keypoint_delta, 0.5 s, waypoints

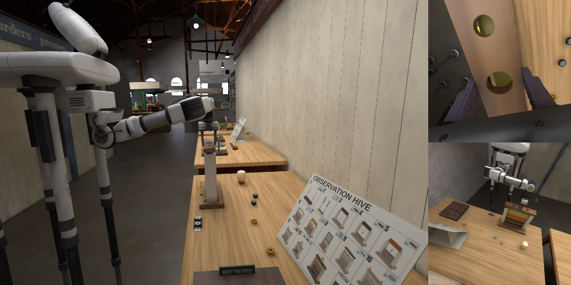R -37 240 1230, 0 100 0, 100 0 5, 57. Base. Camera 560, -1 19 98, 100 3 0

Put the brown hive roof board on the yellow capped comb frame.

R501500500518500501479500499 B501500500
